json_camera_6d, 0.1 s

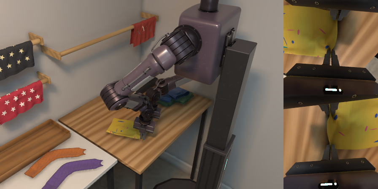R 44 179 1573, -9 85 52, -96 -21 19, 4. L 6 237 1487, -9 77 63, 95 25 -17, 4. Base. Camera 1822, 3 -84 -54
{"right": {"position": [0.044, 0.179, 1.573], "rotation": [-0.270, 0.487, -0.831, -0.959, -0.213, 0.187], "gripper": 0.004}, "left": {"position": [0.006, 0.237, 1.487], "rotation": [0.287, -0.586, 0.758, 0.954, 0.247, -0.170], "gripper": 0.004}, "base": [0.000, 0.000, 0.000]}

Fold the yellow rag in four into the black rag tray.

{"right": {"position": [0.041, 0.174, 1.571], "rotation": [-0.271, 0.488, -0.830, -0.959, -0.213, 0.189], "gripper": 0.006}, "left": {"position": [0.004, 0.232, 1.483], "rotation": [0.286, -0.586, 0.758, 0.954, 0.248, -0.169], "gripper": 0.006}, "base": [0.000, 0.000, 0.000]}
